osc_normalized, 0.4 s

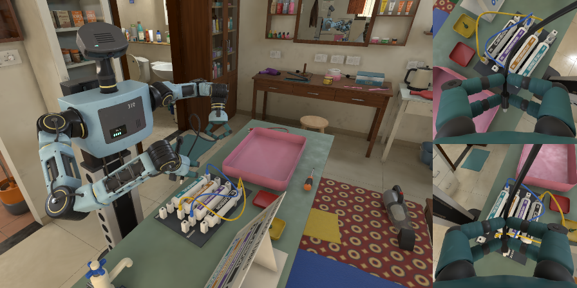R 425 6 245, -29 64 -71, 91 40 0, 0, tips 19 -7 109, 19 9 110, -19 11 109, -19 -12 109. L 391 257 239, 29 -40 -87, -81 -59 0, 1, tips 19 10 109, 19 -8 107, -19 -11 108, -19 13 108. Base. Camera 958 -517 764, -52 70 -49, 80 59 -1

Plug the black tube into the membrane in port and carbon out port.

[-0.002, -0.001, 0.001, 0.000, 0.000, 0.000, 1.00, 0.000, 0.000, 0.000, 0.000, 0.000, 0.000, 0.000, 0.000, 0.000, 0.000, 0.000, 0.000, 0.000, 0.000, 0.000, 0.000, 0.000, 0.000, 1.00, 0.000, 0.000, 0.000, 0.000, 0.000, 0.000, 0.000, 0.000, 0.000, 0.000, 0.000, 0.000, 0.054, -0.094, 0.024]
